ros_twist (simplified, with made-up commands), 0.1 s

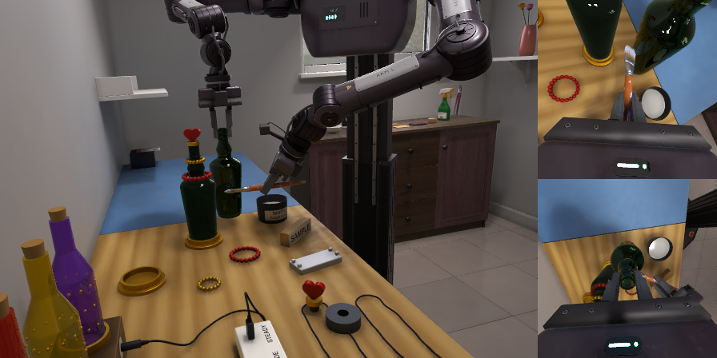R 330 -290 267, -1 -1 -100, -66 75 0, 26. L 339 -160 127, 1 -61 -79, -94 -28 20, 10. Base. Camera 1203 327 429, -84 -47 -27, -47 88 -6

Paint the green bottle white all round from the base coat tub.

right_twist: {linear: {x: 0.000, y: 0.000, z: 0.000}, angular: {x: 0.00, y: 0.00, z: 0.00}}
right_gripper: {position: 0.000}
left_twist: {linear: {x: -0.009, y: -0.005, z: -0.091}, angular: {x: 0.00, y: 0.00, z: 0.00}}
left_gripper: {position: 0.000}
cmd_vel: {linear: {x: 0.000, y: 0.000}, angular: {z: 0.00}}
